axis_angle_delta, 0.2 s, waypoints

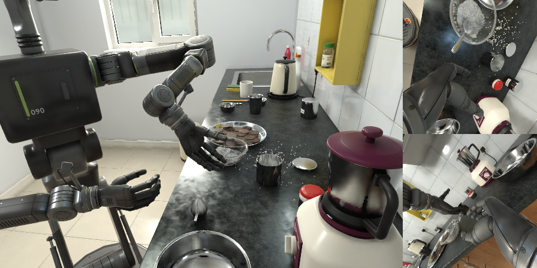R 387 163 1008, -26 97 0, 97 26 0, 42, tips 15 18 124, 21 75 125, 4 75 125, -12 76 121, -28 78 109. L 484 349 1062, 89 38 -26, 37 -23 90, 96, tips 15 10 124, 21 -103 125, 4 -104 126, -12 -105 122, -27 -100 105. Camera 980 -40 1410, -76 50 -42, 57 82 -6

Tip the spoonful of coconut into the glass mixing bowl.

right position: 0.0 0.0 0.0; rotation: 0.31 -0.91 -0.29 0.1; gripper: 4.2; thumb: 0.0 0.0 0.0; index: 0.0 0.0 0.0; middle: 0.0 0.0 0.0; ring: 0.0 0.0 0.0
left position: 1.4 0.4 1.2; rotation: 0.53 0.50 -0.68 9.6; thumb: 0.0 0.0 0.0; index: 0.1 -0.1 0.0; middle: 0.0 0.0 0.0; little: -0.1 -0.3 -0.1
